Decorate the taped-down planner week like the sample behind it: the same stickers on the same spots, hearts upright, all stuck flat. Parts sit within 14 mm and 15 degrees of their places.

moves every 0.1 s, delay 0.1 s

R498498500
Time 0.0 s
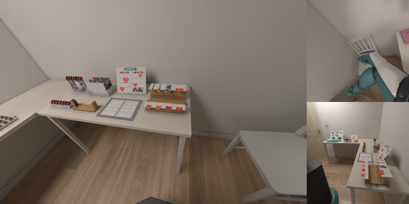C540 R625528273500542591594532485096t515488623i521606624m504606625r487607622l472604602e585511158 E531532

B498503503
B494512512
B488523524
B482533535
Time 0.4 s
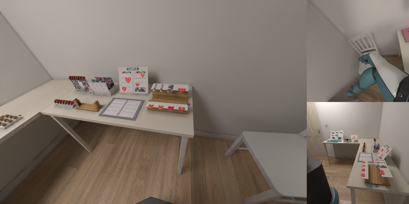C540 R624529274500542591593532485096t515488623i521606624m504606625r487607622l472604602e582510158 E531532

B477541544
B474547549
B474548551
B475546549
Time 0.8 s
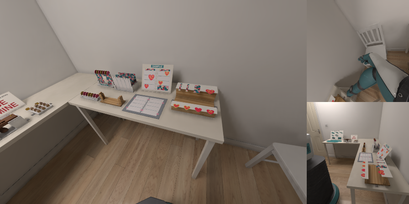C540 R624528273500542591594531485096t515488623i521606624m504606625r487607622l472604602e585510157 E531532

B477542545
B480535538
B485526528
B492515516
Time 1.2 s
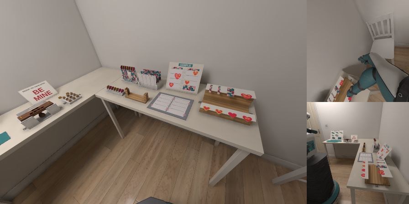C541 R626528273500542591594532485096t515488623i521606624m504606625r487607622l472604602e587512157 E531532

hold
hold
hold
hold
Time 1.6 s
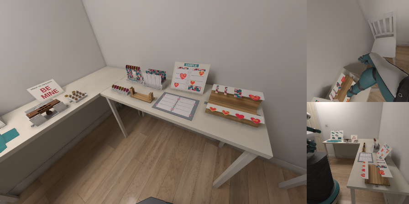C540 R625529273500542591594532485096t515488623i521606624m504606625r487607622l472604602e585512157 E531532

hold
hold
hold
hold
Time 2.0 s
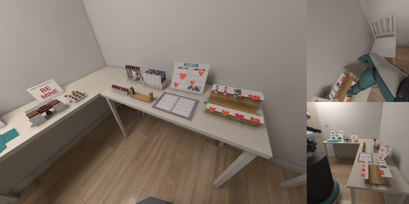C540 R625528273500542591594532485096t515488623i521606624m504606625r487607622l472604602e585511157 E531532

hold
R498498500 E488501
E462502
E429503
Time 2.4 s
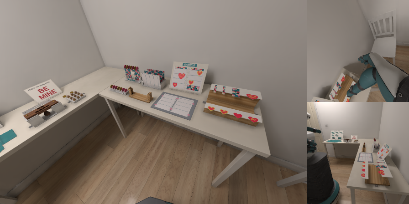C541 R622528280495542591594532490096t515488623i521606624m504606625r487607622l472604602e588511162 E528532

E397505
E374506
E363507
E367507
